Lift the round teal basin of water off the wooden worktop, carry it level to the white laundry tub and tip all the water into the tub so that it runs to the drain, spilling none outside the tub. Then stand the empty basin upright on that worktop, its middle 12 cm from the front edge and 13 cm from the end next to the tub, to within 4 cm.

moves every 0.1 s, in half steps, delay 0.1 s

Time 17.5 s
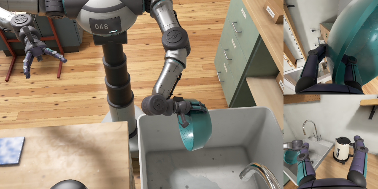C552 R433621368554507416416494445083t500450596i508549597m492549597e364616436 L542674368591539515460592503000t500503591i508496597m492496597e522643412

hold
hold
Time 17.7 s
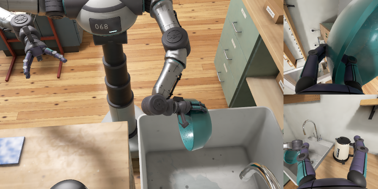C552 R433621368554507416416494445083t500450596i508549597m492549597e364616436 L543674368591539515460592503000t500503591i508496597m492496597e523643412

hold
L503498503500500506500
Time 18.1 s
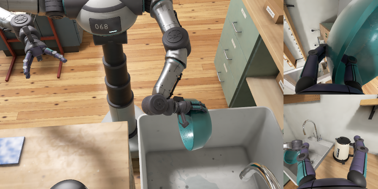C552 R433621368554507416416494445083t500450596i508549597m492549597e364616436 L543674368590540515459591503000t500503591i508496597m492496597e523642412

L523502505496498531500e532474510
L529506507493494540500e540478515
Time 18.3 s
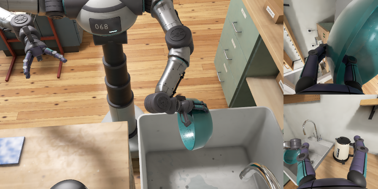C552 R433621368554507416416494445083t500450596i508549597m492549597e364616436 L545674368587547515452588502000t500503591i508496597m492496597e526641413

L530508511491488546500e542486519
L525508514489484544500e538490518
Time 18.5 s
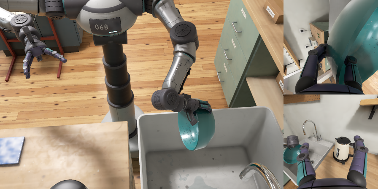C552 R433621368554507416416494445083t500450596i508549597m492549597e364616436 L547675369579559516440580499000t500504591i508496598m492496597e530638414

L516510515488482543500t500480484m500520488
L503512514488478543500
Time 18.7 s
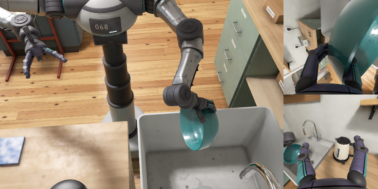C552 R433621368554507416416494445083t500450596i508549597m492549597e364617436 L550677371567572518428569492000t500504592i508496598m492496597e534637417

L492514517488476540500
L482516519485474538500
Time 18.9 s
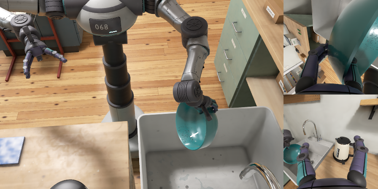C552 R433621368554507416416494445083t500450596i508549597m492549597e364616436 L551679372550584520417553481000t500504592i508495598m492496598e539638419

L473518518483474539500
L463520517482474538500
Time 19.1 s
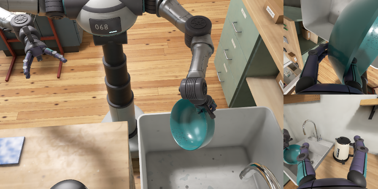C552 R433621368554507416416494445083t500450596i508549597m492549597e364616436 L549681374540590519414544473000t500504592i508495598m492496598e541638421

L451522515478474536500
L441524514476474535500
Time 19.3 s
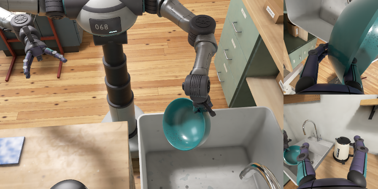C552 R433621368554507416416494445083t500450596i508549597m492549597e364616436 L545684376525595516412530462000t500504592i508495598m492496598e544639423

L433526512476474535500
L423526508475476534500
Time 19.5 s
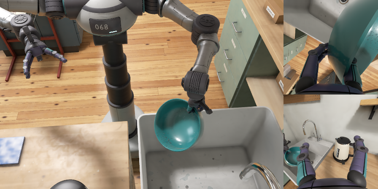C552 R433621368554507416416494445083t500450596i508549597m492549597e364616436 L537688377509599508414512449000t500504592i508495598m492495598e549642428

L414526505473478532500
L405526503472480531500
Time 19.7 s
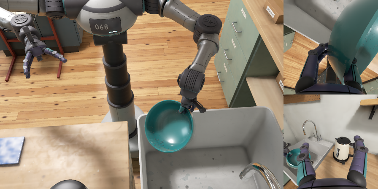C552 R433621368554507416416494445083t500450596i508549597m492549597e364616436 L530690378499600502418501443000t500504592i508495598m492495598e550643429

L397526498470480530500
L391524492472484528500e488532495
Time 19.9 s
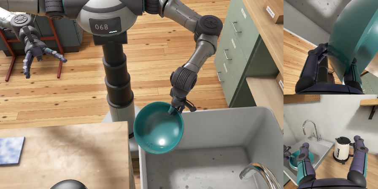C552 R433621368554507416416494445083t500450596i508549597m492549597e364616436 L520694378489599492423486438000t500503592i508494598m492495598e551646431

L386522488471488525500t500481484i500524484m500522486e478536485
L383520486473490524500e468538479
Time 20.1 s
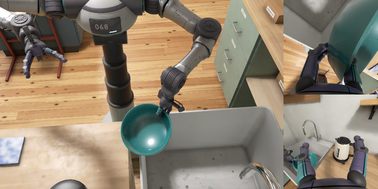C552 R433621368554507416416494445083t500450596i508549597m492549597e364616436 L509697377480596481429473435000t500503592i508494598m492495598e550649430

L382518484474494522500
L379516482477496519500
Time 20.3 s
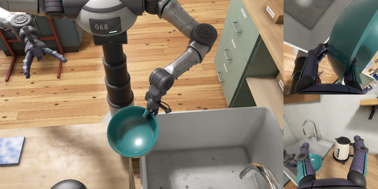C552 R433621368554507416416494445083t500450596i508549597m492549597e364616436 L496699376473592472435461435000t500503591i508494598m492494598e546653428

L380516480478498515500
L384520481484498512500
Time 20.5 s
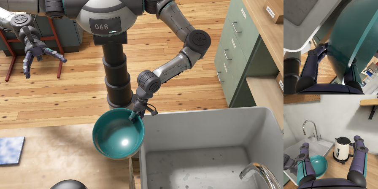C552 R433621368554507416416494445083t500450596i508549597m492549597e364616436 L483701374467588465439452437000t500503591i508494598m492494598e540656424

L396526484488500508500
L424536488e433534485
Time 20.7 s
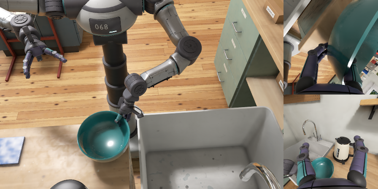C552 R433621368554507416416494445083t500450596i508549597m492549597e364616436 L471704372464584460441446439000t500503591i508494598m492494598e532660420

L454542494
L481536497
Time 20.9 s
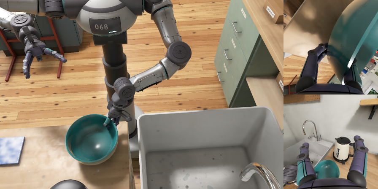C552 R433621368554507416416494445083t500450596i508549597m492549597e364616436 L462708371463583458442444440000t500503591i508494598m492494598e524663418

L496526499m500524485
L501512501
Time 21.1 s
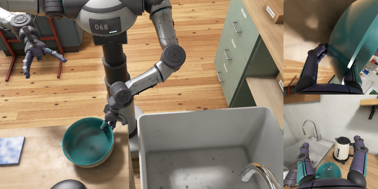C552 R433621368554507416416494445083t500450596i508549597m492549597e364617436 L459712370463583458442444441000t500503591i508494598m492494598e521665418

L501502501
L501500501499500501500
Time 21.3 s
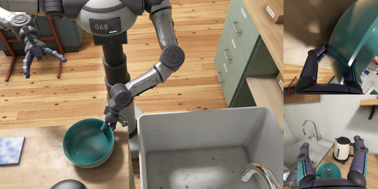C552 R433621368554507416416494445083t500450596i508549597m492549597e364616436 L459714370463583458442444441000t500503591i508495598m492494598e521666419

hold
Lt500482486i500523486m500522487
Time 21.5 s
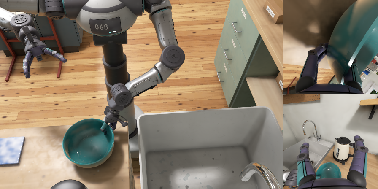C552 R433621368554507416416494445083t500450596i508549597m492549597e364616436 L459714370463582457442443441000t500503591i508495598m492494598e521666419

L500502500t500490494i500512495m500511495
L499502499t500500499i500500501m500500501
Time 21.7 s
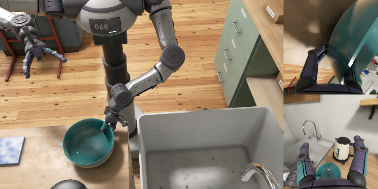C552 R433621368554507416416494445083t500450596i508549597m492549597e364617436 L459714370463582457442443441000t500503591i508495598m492494598e521666419

L499500499t500501500i500499500m500499500
L497500497
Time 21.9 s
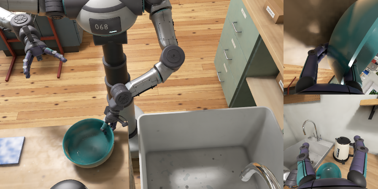C552 R433621368554507416416494445083t500450596i508549597m492549597e364617436 L459714370463582457442443441000t500504592i508494598m492494598e520666419

L497502494t500501500i500500499m500500499
Li500499499m500499499
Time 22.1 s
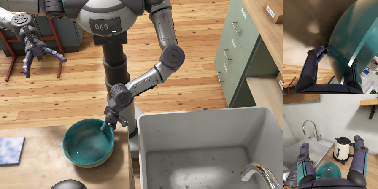C552 R433621368554507416416494445083t500450596i508549597m492549597e364617436 L459714370463582457442443441001t500505592i508492599m492492599e520666419

L499494499t500506502i500495499m500496499
L500484503t500513503i500488498m500489498
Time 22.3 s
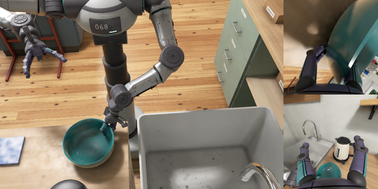C552 R433621368554507416416494445083t500450596i508549597m492549597e364617436 L459714370463582457442443441002t500505592i508492598m492491598e520666419

L506466508t500517503i500485497m500485497
L511448515t500518503i500485498m500483497
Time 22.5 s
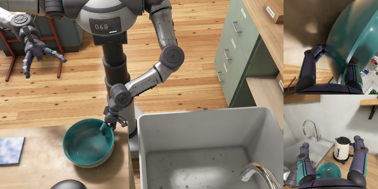C552 R433621368554507416416494445083t500450596i508549597m492549597e364617436 L459713370462582457442443441011t500509593i508487598m492487598e520666418

L519434523496498504500t500517502i500488500m500488499
L527428533491496510500t500515501i500490501m500490501
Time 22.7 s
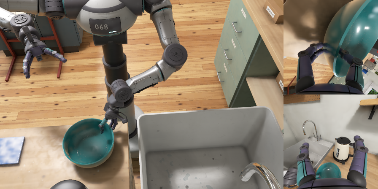C552 R433621368554507416416494445083t500450596i508549597m492549597e364617436 L460707371462582457442443442031t500520595i508479596m492478596e523663418

L533428541484494518500t500514500i500490501m500491501e565496532
L535436548481492521500t500513500i500490500m500490501
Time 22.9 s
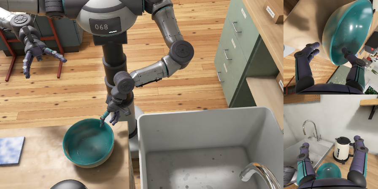C552 R433621368554507416416494445083t500450596i508549597m492549597e364617436 L463700374460579454445439443047t500530596i508472597m492471596e529661419

L536448549481492521500t500513500i500489500m500489500
L536460546484494515500t500511501i500488500m500489500
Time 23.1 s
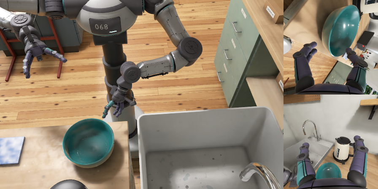C552 R433621368554507416416494445083t500450596i508549597m492549597e364616436 L467693379456572447452431446060t500537596i508467597m492466597e537661424

L530472538491496510500t500507500i500488500m500489500
L520482526t500505500i500491500m500491500
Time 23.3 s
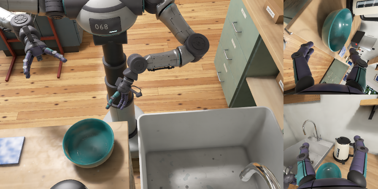C552 R433621368554507416416494445083t500450596i508549597m492549597e364616436 L471688384453566442458425449074t500545597i508460597m492459597e543661429

L511490515499500501500t500502499
hold
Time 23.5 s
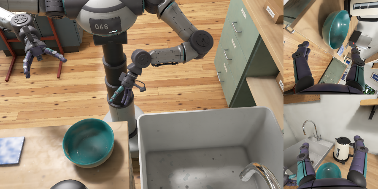C552 R433621368554507416416494445083t500450596i508549597m492549597e364616436 L473686387452564440460423450083t500549597i508452597m492452597e546661431

hold
hold
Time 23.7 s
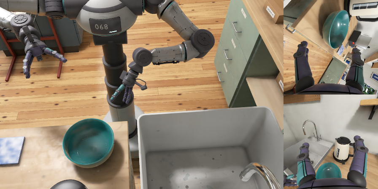C552 R433621368554507416416494445083t500450596i508549597m492549597e364616436 L474685388452564440460423450083t500550596i508451597m492450597e547660432

hold
hold
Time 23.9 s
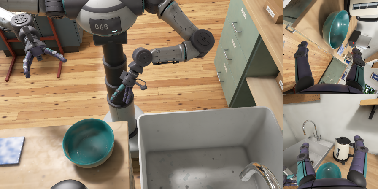C552 R433621368554507416416494445083t500450596i508549597m492549597e364616436 L474685388452564440460423450083t500550596i508451597m492450597e547660432

hold
hold
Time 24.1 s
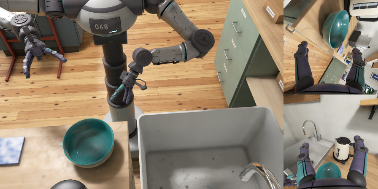C552 R433621368554507416416494445083t500450596i508549597m492549597e364616436 L474685388452564440460423450083t500550596i508451597m492450597e547660432

hold
hold
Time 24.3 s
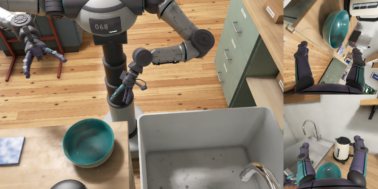C552 R433621368554507416416494445083t500450596i508549597m492549597e364616436 L474685388452564440460423450083t500550596i508451597m492450597e547660432

hold
hold
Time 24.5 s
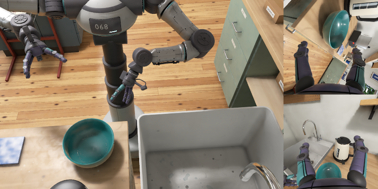C552 R433621368554507416416494445083t500450596i508549597m492549597e364616436 L474685388452564440460423450083t500550596i508451597m492450597e547660432

hold
hold
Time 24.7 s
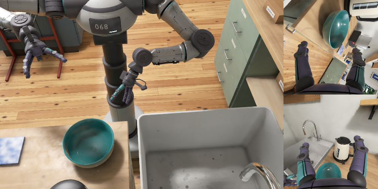C552 R433621368554507416416494445083t500450596i508549597m492549597e364616436 L474685388452564440460423450083t500550596i508451597m492450597e547660432

hold
hold
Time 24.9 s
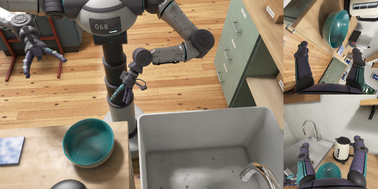C552 R433621368554507416416494445083t500450596i508549597m492549597e364616436 L474685388452564440460423450083t500550596i508451597m492450597e547660432

hold
hold
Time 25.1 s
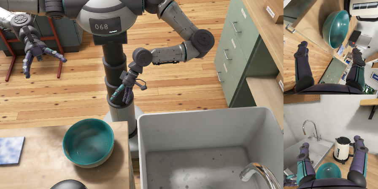C552 R433621368554507416416494445083t500450596i508549597m492549597e364616436 L474685388452564440460423450083t500550596i508451597m492450597e547660432

done
